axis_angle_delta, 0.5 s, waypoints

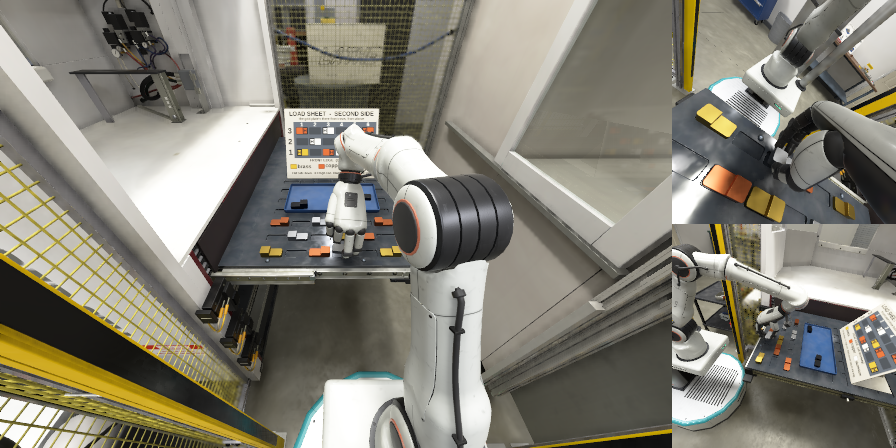R 495 117 52, 5 10 -99, -100 0 -5, 23, tips 21 45 176, 33 89 178, 9 90 177, -14 61 80, -31 59 72. Base. Head 0 42. Camera 25 157 562, 74 0 -67, 0 -100 0

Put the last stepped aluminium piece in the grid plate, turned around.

position: 0.1 -0.1 -1.2; rotation: -0.05 -0.67 -0.74 0.7; gripper: 0.9; thumb: 0.4 2.7 -0.9; index: -0.2 -1.4 -0.5; middle: -0.1 -1.2 -0.5; ring: 0.0 0.0 0.0; little: 0.1 0.0 0.1
base: 0.0 0.0 0.0
